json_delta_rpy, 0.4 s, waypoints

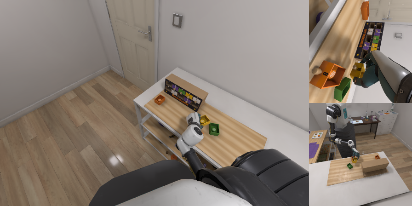R 328 -399 89, 2 -78 -62, 100 6 -3, 31, tips 15 15 124, 15 76 126, 7 45 63, -10 42 56, -22 42 51. Base. Camera 61 -27 745, 59 -19 -78, -31 -95 0

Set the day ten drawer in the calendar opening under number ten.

{"arm": {"position": {"x": 82.3, "y": 11.7, "z": -11.7}, "rotation": {"roll": 3.9, "pitch": -0.6, "yaw": 21.7}, "grip": 0.16, "thumb": {"thumb_x": 0.9, "thumb_y": 15.5, "thumb_z": -2.1}, "index": {"index_x": 1.4, "index_y": -14.7, "index_z": -2.4}, "middle": {"middle_x": 0.0, "middle_y": -0.4, "middle_z": 0.5}, "ring": {"ring_x": -0.1, "ring_y": 1.1, "ring_z": -0.5}, "little": {"little_x": 0.4, "little_y": 0.1, "little_z": -0.4}}, "base": {"forward": 0.0, "left": -0.1, "turn_left": 0.0}}
